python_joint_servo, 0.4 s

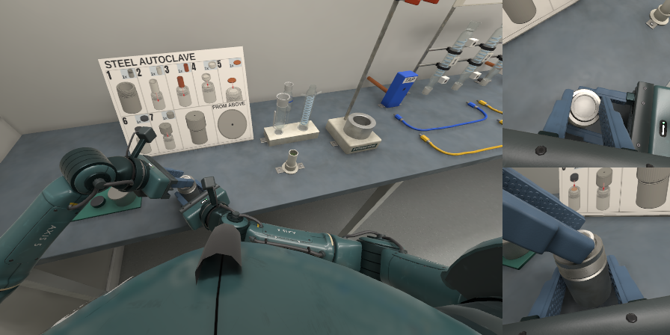R joints 26 12 -73 102 -27 -45 -121, 436 130 30, 76 57 -30, 60 -80 0, 49. L joints 20 42 -28 127 -129 74 1, 435 130 86, 45 -48 -75, -74 -68 -1, 33. Torso joints 428. Base. Head -7 49. Camera 106 -9 492, 65 -7 -76, -11 -99 0
right.servo_j([0.459, 0.214, -1.273, 1.783, -0.475, -0.792, -2.104])
right.gripper.move(0.049)
left.servo_j([0.350, 0.728, -0.492, 2.215, -2.256, 1.293, 0.022])
left.gripper.move(0.033)
torso.move(0.428)
base.move(0.000, 0.000, 0.000)
head.move(-0.114, 0.863)

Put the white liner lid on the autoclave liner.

right.servo_j([0.457, 0.215, -1.272, 1.786, -0.478, -0.791, -2.102])
right.gripper.move(0.039)
left.servo_j([0.347, 0.728, -0.493, 2.214, -2.258, 1.291, 0.021])
left.gripper.move(0.048)
